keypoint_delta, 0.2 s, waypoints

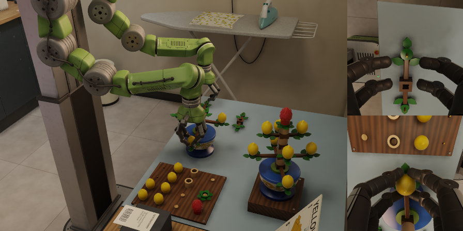R 24 781 1102, 0 100 0, -94 -1 33, 4, tips 19 -9 146, 18 11 146, -18 11 145, -18 -10 145. L 100 862 1544, 0 100 0, 94 0 -34, 36, tips 19 26 131, 18 -26 131, -18 -26 130, -18 25 131. Base. Camera 899, -3 52 85, 100 5 0

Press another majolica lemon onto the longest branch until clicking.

R499506501495501501504501498t500505497i501492497m501493498r501505498 L501500500500501500500501500t500500500i500500500m500500500r500500500 B500500500
